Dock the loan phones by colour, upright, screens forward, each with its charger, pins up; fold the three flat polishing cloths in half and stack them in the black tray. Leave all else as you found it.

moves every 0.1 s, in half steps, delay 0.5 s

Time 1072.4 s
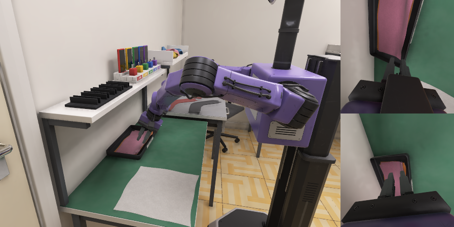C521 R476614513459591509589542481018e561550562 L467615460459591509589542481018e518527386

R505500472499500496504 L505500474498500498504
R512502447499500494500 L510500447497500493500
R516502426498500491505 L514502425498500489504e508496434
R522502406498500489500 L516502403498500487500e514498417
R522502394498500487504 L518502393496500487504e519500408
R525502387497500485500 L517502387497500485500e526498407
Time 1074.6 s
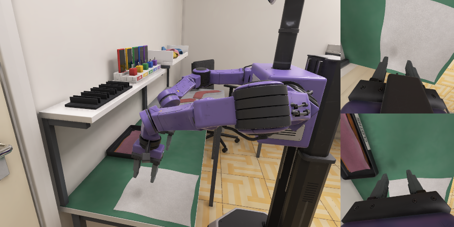C521 R490616446487599503597514479050e539552517 L478616393486599503597514479050e541531335

R521540473497500493500 L519538475
R514536482 L513536484497500495500
R508532489499500496500 L508530491
R503524496 L502520498
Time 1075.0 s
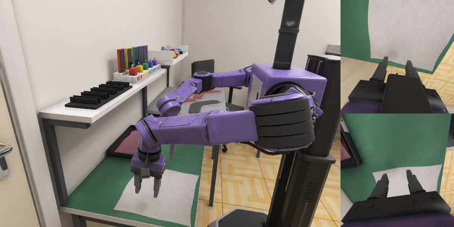C521 R495619432495600502598506479050e539555503 L482620380494600502598506479050e547535330

R502518500 L500512500
L500506500
hold
R500500500
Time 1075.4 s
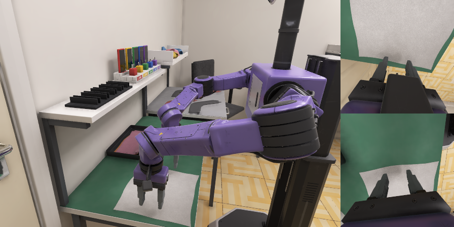C521 R499626427499600501598501479050e540559499 L486626375499600500598501479050e548538328

hold
hold
R500502500 L500502500
R500506500 L500506502
